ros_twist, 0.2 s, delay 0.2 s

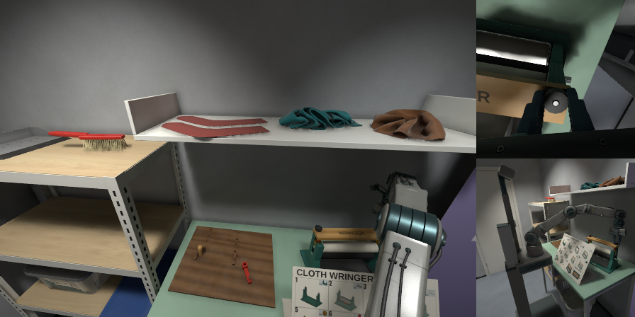R 625 -381 233, -1 -1 -100, 37 -93 0, 26. Base. Camera 15 160 808, 90 10 -42, 11 -99 0

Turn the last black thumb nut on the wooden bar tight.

twist: {linear: {x: 0.000, y: 0.000, z: 0.000}, angular: {x: 0.00, y: 0.00, z: 0.00}}
gripper: {position: 0.000}
cmd_vel: {linear: {x: 0.000, y: 0.000}, angular: {z: 0.00}}
